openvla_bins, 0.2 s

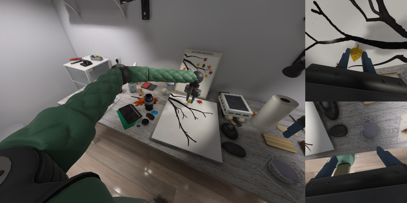R 558 136 380, 1 75 66, 93 23 -27, 110. L 300 -8 865, 0 76 66, -67 -49 56, 33. Base. Head 21 41. Camera 1396, -1 -75 -66

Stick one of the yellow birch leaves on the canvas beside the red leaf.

128 128 128 128 128 128 255 140 137 127 128 130 129 53 128 128 128 128 128
